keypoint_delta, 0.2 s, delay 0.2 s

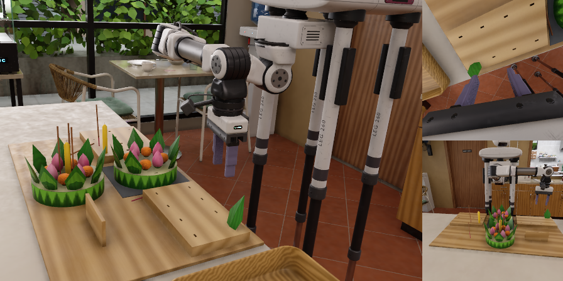R 51 363 853, 1 100 2, -37 -1 93, 58. Base. Camera 517, 2 34 94, 100 -6 0

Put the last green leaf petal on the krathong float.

R532542450507499502490500493 B500500500
